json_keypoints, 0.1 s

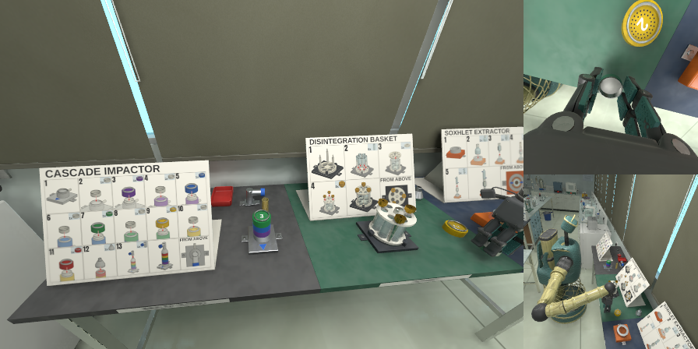R 544 -586 58, 1 0 -100, 22 -98 0, 37. Base. Camera 140 5 472, 85 12 -51, 14 -99 -1
{"arm": {"points": [543.5, -586.1, 178.2, 538.2, -558.5, 58.1, 550.7, -613.9, 58.3]}, "base": [0.0, 0.0, 0.000]}

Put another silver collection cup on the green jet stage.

{"arm": {"points": [526.5, -534.0, 189.8, 521.4, -508.5, 69.9, 532.6, -558.4, 69.7]}}
